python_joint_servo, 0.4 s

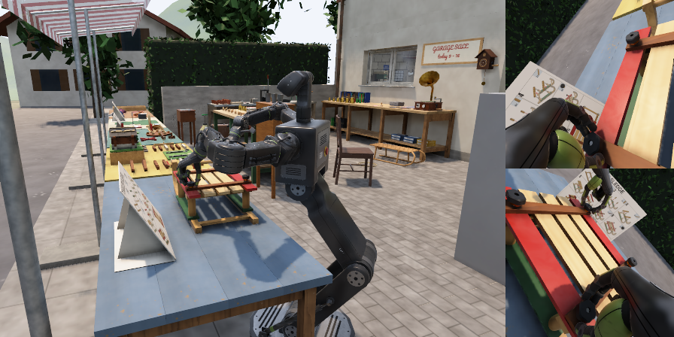R joints 110 41 -105 116 101 -45 2, 412 -40 177, 1 0 -100, 33 94 0, 32, tips 15 23 124, 24 69 126, 6 70 125, -10 40 66, -21 39 60. L joints 122 82 -113 135 67 -73 62, 401 305 178, 0 -1 -100, -100 -10 0, 32, tips 15 -24 125, 23 -70 126, 6 -70 125, -10 -40 66, -21 -39 60. Torso joints 412. Base. Camera -390 1444 592, 40 -88 -25, -91 -41 0
right.servo_j([1.913, 0.721, -1.838, 2.025, 1.754, -0.780, 0.032])
right.gripper.move(0.032)
right.move_thumb(0.015, 0.023, 0.124)
right.move_index(0.024, 0.069, 0.126)
right.move_middle(0.006, 0.070, 0.125)
right.move_ring(-0.010, 0.040, 0.066)
right.move_little(-0.021, 0.039, 0.060)
left.servo_j([2.123, 1.427, -1.976, 2.348, 1.170, -1.274, 1.083])
left.gripper.move(0.032)
left.move_thumb(0.015, -0.024, 0.125)
left.move_index(0.023, -0.070, 0.126)
left.move_middle(0.006, -0.070, 0.125)
left.move_ring(-0.010, -0.040, 0.066)
left.move_little(-0.021, -0.039, 0.060)
torso.move(0.412)
base.move(0.000, 0.000, 0.000)

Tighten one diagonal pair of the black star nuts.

right.servo_j([1.922, 0.722, -1.844, 2.035, 1.736, -0.778, 0.070])
right.gripper.move(0.014)
right.move_index(0.024, 0.066, 0.125)
right.move_middle(0.006, 0.063, 0.125)
right.move_ring(-0.010, 0.040, 0.065)
left.servo_j([2.122, 1.434, -1.974, 2.343, 1.181, -1.261, 1.052])
left.gripper.move(0.027)
left.move_thumb(0.015, -0.023, 0.125)
left.move_index(0.024, -0.062, 0.126)
left.move_middle(0.006, -0.069, 0.125)
